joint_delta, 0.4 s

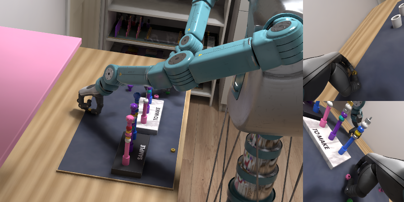R joints 78 51 -124 119 3 -50 96, 401 -192 31, 4 1 -100, 95 30 4, 17, tips 17 25 106, 17 69 107, 7 44 74. L joints 64 -6 -85 30 44 -32 35, 620 -14 6, 3 -1 -100, -94 35 -4, 4, tips 18 -32 106, 18 -58 108, 6 -45 66. Torso joints 347. Base. Camera 305 1497 939, 6 -87 -49, -99 -12 10

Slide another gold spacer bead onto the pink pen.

Rt500499500i500500500m500500500 L504514499531489485516498t500499499i500502499m500501501 B500500500
